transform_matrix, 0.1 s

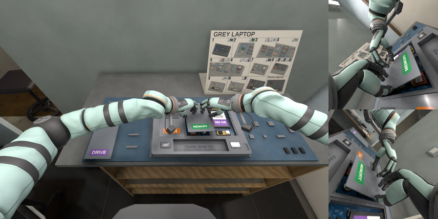R 489 -175 82, 22 20 -95, 45 85 28, 20, tips 12 23 105, 20 56 105, 5 56 105. L 488 -102 79, 22 -27 -94, -46 82 -34, 20, tips 13 -23 105, 20 -56 105, 5 -55 105. Base. Head 0 43. Camera 141 -1 524, 64 0 -77, 0 -100 0
right matrix: -0.863 0.455 0.222 0.489 0.496 0.845 0.197 -0.175 -0.098 0.280 -0.955 0.082; gripper: 0.020; thumb: 0.012 0.023 0.105; index: 0.020 0.056 0.105; middle: 0.005 0.056 0.105
left matrix: -0.862 -0.458 0.216 0.488 -0.503 0.821 -0.270 -0.102 -0.053 -0.341 -0.938 0.079; gripper: 0.020; thumb: 0.013 -0.023 0.105; index: 0.020 -0.056 0.105; middle: 0.005 -0.055 0.105
base: 0.000 0.000 0.000
head: -0.001 0.752

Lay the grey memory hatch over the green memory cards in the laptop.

right matrix: -0.858 0.462 0.223 0.487 0.506 0.834 0.218 -0.172 -0.085 0.300 -0.950 0.077; gripper: 0.006; thumb: 0.018 0.034 0.101
left matrix: -0.866 -0.453 0.213 0.488 -0.498 0.826 -0.263 -0.104 -0.057 -0.334 -0.941 0.075; gripper: 0.005; thumb: 0.018 -0.034 0.102; index: 0.020 -0.055 0.106
